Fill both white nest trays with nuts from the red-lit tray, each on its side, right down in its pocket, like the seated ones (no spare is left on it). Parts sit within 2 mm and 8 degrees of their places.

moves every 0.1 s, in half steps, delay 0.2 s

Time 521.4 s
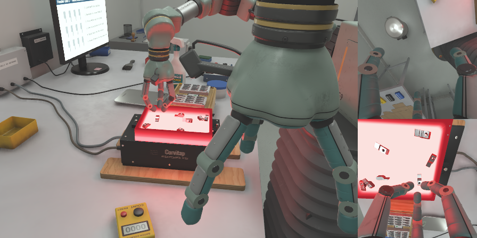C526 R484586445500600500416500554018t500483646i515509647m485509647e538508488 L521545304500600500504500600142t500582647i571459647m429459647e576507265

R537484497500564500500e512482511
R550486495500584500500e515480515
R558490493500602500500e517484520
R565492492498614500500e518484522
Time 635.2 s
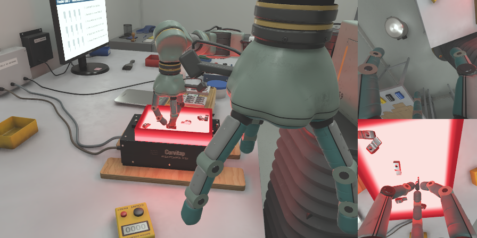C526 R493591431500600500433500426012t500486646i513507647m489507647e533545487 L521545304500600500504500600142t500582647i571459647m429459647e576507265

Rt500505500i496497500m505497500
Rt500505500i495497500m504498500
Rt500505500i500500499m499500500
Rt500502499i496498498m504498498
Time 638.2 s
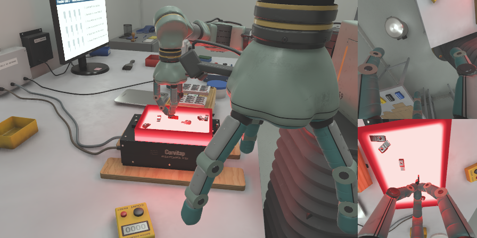C526 R493582431500600500433500426000t500492647i508505647m495503647e533539487 L521545304500600500504500600142t500582647i571459647m429459647e576507265

R509458618e540476577
R512468637500502500500
R512482647
R511492651
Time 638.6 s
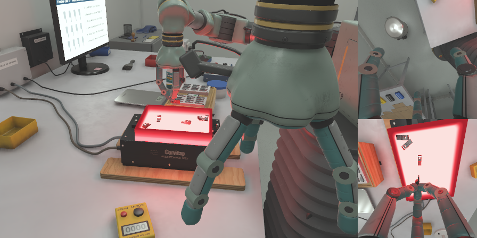C526 R494574445500600500433500426000t500492647i508505647m495503647e537534496 L521545304500600500505500600142t500582647i571459647m429459647e576507265

R513504651
R513512651
R514522649
R512530647502502498500
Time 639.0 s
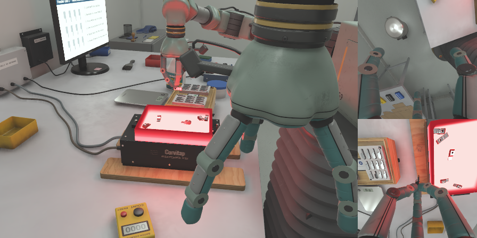C526 R496574470500600500432500427000t500492647i508505647m495503647e548532511 L521545304500600500505500600142t500582647i571459647m429459647e576507265

R513544643
R512556635
R510568614
R509572589
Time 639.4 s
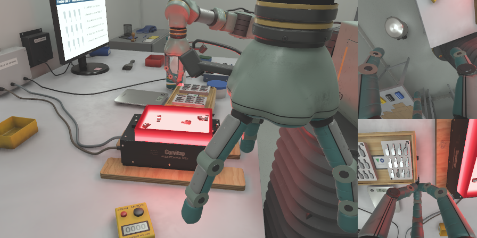C526 R498579493501600500431501427000t500492647i508505647m495503647e559534522 L521545305500600500504500600142t500582647i571459647m429459647e576507265

R507568558
R506558534
R503540515
R501524506
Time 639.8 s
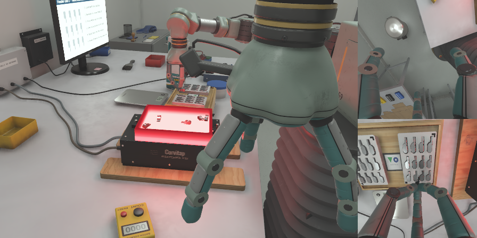C526 R499591508501600500431501427000t500492647i508505647m495503647e566539527 L521545305500600500504500600142t500582647i571459647m429459647e576507265

R502510502
hold
hold
hold
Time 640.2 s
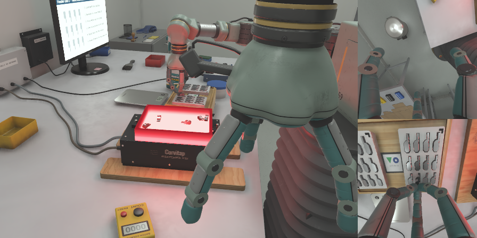C526 R499595509501600501431501427000t500492647i508505647m495503647e566542528 L521545305500600500504500600142t500582647i571459647m429459647e576507265

hold
hold
R502498498
R503498496
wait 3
R502502498
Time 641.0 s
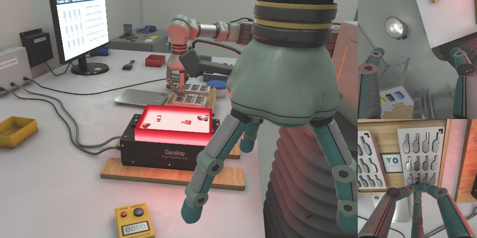C526 R499596509501600501431501427000t500492647i508505647m495503647e566542528 L521545305500600500504500600142t500582647i571459647m429459647e576507265

R502504498500498500500
R502508498
R502508500
R502508500
R502508500
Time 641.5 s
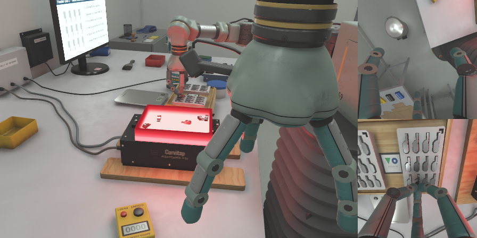C526 R499597508501600501432501427000t500492647i508505647m495503647e566543528 L521545305500600500504500600142t500582647i571459647m429459647e576507265

R502506500
R502504500
hold
hold
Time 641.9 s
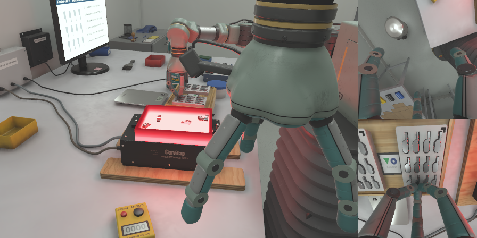C526 R499598509501600501432501427000t500492647i508505647m495503647e567544528 L521545305500600500504500600142t500582647i571459647m429459647e576507265

hold
Rm514492490
Rt500507495i489493493m509494493
Rt500500498i498498497m500500498
Rt500494500i504502499m494503500
Rt500494500i505502499m493504500
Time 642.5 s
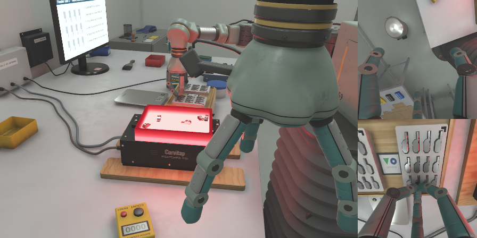C526 R499599509501600501432501427000t500492647i508505647m495503647e567544528 L521545305500600500504500600142t500582647i571459647m429459647e576507265

Ri505502501
Ri503501501
hold
Rt500497500i503502500m497502500
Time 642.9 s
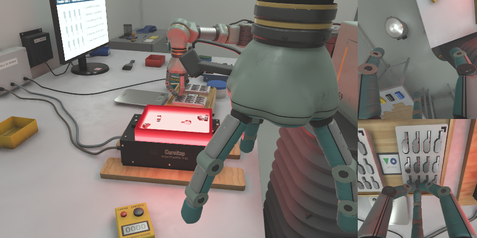C526 R499599509501600501432501427010t500486646i511506646m489506646e567544528 L521545305500600500504500600142t500582647i571459647m429459647e576507265

R502494498
R502490498
R502480498i501501500
R504470503t500495500i504502500m496502500
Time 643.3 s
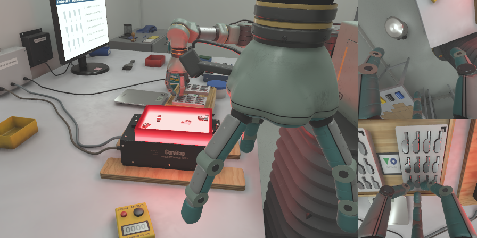C526 R499599509501600501432501427017t500484646i514508646m486508646e567544528 L521545305500600500504500600142t500582647i571459647m429459647e576507265

R508452522t500489500i509506500m490505500
R514438542500498502500
R519438559500496502500
R521448561498496502500
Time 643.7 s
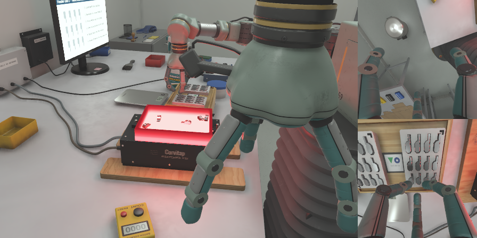C526 R500594510501600501432501427030t500476646i520511646m480511646e567542528 L521545305500600500504500600142t500582647i571459647m429459647e576507265

R518464554498496500500
R514474543i501500500
R511484529500498500500
R507488518
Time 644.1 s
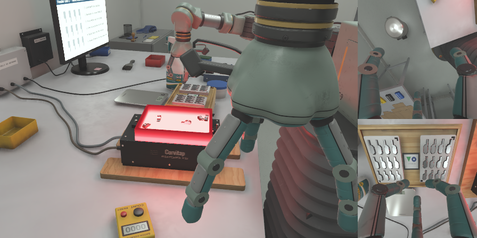C526 R503586519500600500434500425039t500472646i524514647m476514646e571537531 L521545305500600500504500600142t500582647i571459647m429459647e576507265

hold
hold
hold
hold
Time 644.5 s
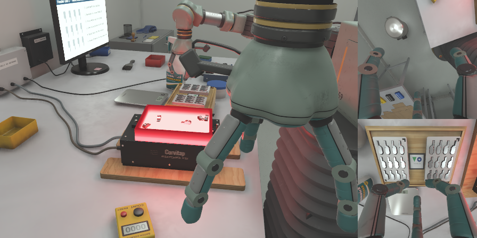C526 R503584522500600500434500425040t500472646i524514647m476514646e573536532 L521545305500600500504500600142t500582647i571459647m429459647e576507265

R511476494t500491500i508504500m493505500
R523450488t500490500i509505500m492505500
R536416481
R546394472
R551384469i501501500
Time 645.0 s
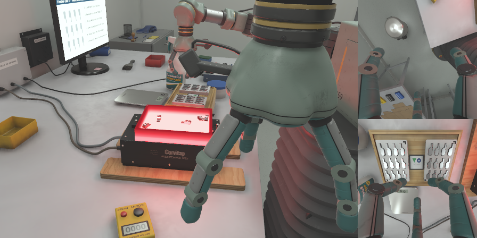C526 R505580522500600500434500425055t500464647i531517647m470517646e574535532 L521545305500600500505500600142t500582647i571459647m429459647e576507265

R549388471
R541406476
R534428482e511454498
R523452488
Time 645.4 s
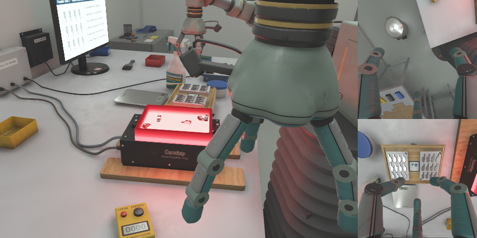C526 R512562517500600500434500425059t500462646i533519647m468519646e577527534 L521545305500600500504500600142t500582647i571459647m429459647e576507265

R516468493
hold
hold
R502496498
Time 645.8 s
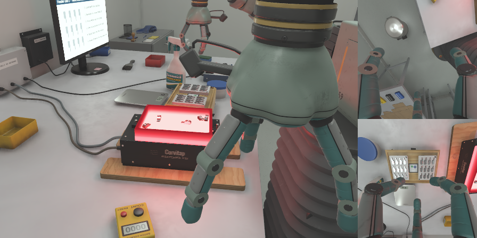C526 R516555515500600500434500425059t500462646i533519647m468519646e579521534 L521545305500600500504500600142t500582647i571459647m429459647e576507265

hold
hold
hold
hold
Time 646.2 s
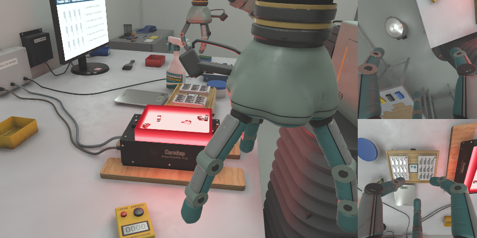C526 R516554515500600500434500425059t500462646i533519647m468519646e580520533 L521545305500600500505500600142t500582647i571459647m429459647e576507265

hold
hold
hold
hold
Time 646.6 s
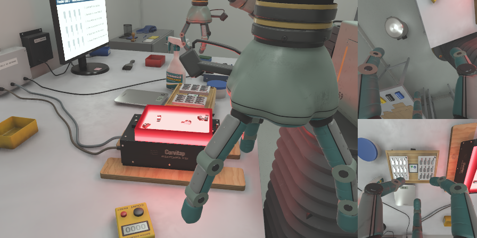C526 R516554515500600500434500425059t500462646i533519647m468519646e579520533 L521545305500600500504500600142t500582647i571459647m429459647e576507265

done
